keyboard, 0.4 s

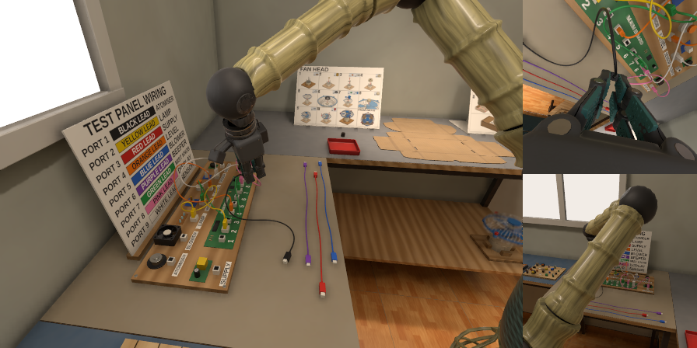R -19 323 554, 14 91 40, -44 -30 85, 11. Camera 462, 0 51 86, 100 0 0

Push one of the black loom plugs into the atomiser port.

> a45 r8 s91 k9 e11 j14 x11
